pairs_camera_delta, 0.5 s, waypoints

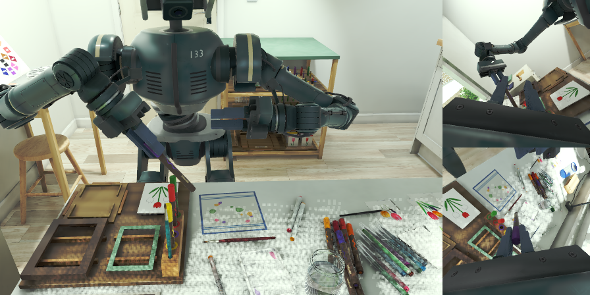R -138 4 687, 59 69 41, 72 -23 -66, 15. L -12 -64 759, -100 2 -3, -2 46 89, 34. Base. Camera 601, 0 -88 -48

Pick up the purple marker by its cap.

R: position x=-16 y=-41 z=+36 rotation rx=+4.1 ry=+16.7 rz=-27.8 grip=-14 | L: position x=+0 y=+0 z=+0 rotation rx=-0.1 ry=+0.2 rz=-0.2 | base forward=-1 left=+0 turn_left=+0.0
